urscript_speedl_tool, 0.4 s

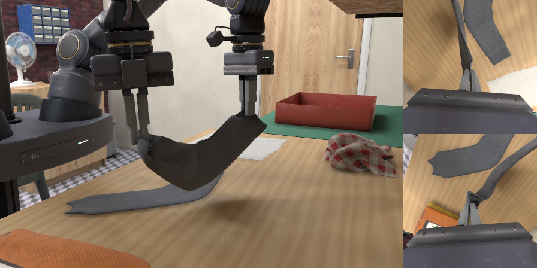R -94 127 546, 6 100 2, 97 -6 22, 4. L 98 125 776, 3 100 -5, -53 6 85, 3. Base. Camera 281, 0 22 97, 100 0 0

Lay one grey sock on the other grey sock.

speedl(in_tool([0.101, -0.072, 0.110, 0.00, 0.00, -0.15]), a=5) # right
rq_move(243) # right
speedl(in_tool([0.025, 0.108, 0.108, 0.02, 0.00, 0.12]), a=5) # left
rq_move(255) # left
set_base([0.000, 0.000, 0.000])
